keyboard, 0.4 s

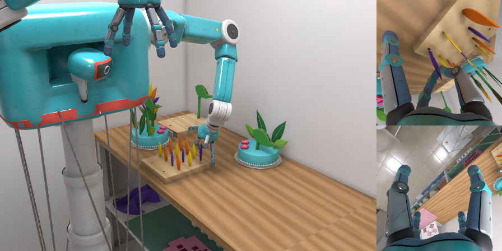R -92 134 764, 0 100 0, 82 0 57, 126, tips 0 -73 123, 72 0 123, 0 72 123, -72 0 123. L 46 638 1374, -30 85 43, -82 -1 -57, 0, tips 0 5 122, 90 0 114, 0 -6 123, -90 0 114. Base. Camera 738, 0 37 93, 100 1 0

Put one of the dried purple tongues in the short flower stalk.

L> r10 index -7 0 3 ring 7 0 3
